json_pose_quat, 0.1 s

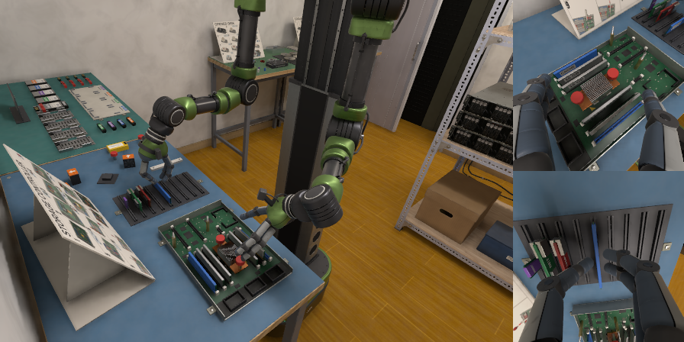R 499 -186 67, -5 0 -100, -99 11 5, 14, tips 0 -16 146, 12 15 146, -12 15 146. L 483 207 101, 57 -49 -66, -71 -70 -10, 126, tips 0 75 146, 12 -74 147, -12 -74 146. Base. Camera 908 609 702, -62 -55 -57, -70 71 7
{"right": {"position": [0.499, -0.186, 0.067], "rotation": [0.019, 0.668, -0.744, -0.018], "gripper": 0.014, "thumb": [0.000, -0.016, 0.146], "index": [0.012, 0.015, 0.146], "middle": [-0.012, 0.015, 0.146]}, "left": {"position": [0.483, 0.207, 0.101], "rotation": [0.117, 0.833, -0.370, 0.394], "gripper": 0.126, "thumb": [0.000, 0.075, 0.146], "index": [0.012, -0.074, 0.147], "middle": [-0.012, -0.074, 0.146]}, "base": [0.000, 0.000, 0.000]}

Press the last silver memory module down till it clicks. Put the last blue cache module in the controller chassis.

{"right": {"middle": [-0.012, 0.014, 0.146]}, "left": {"position": [0.480, 0.203, 0.101], "rotation": [0.087, 0.805, -0.426, 0.403], "thumb": [0.000, 0.075, 0.145], "index": [0.012, -0.074, 0.146]}}
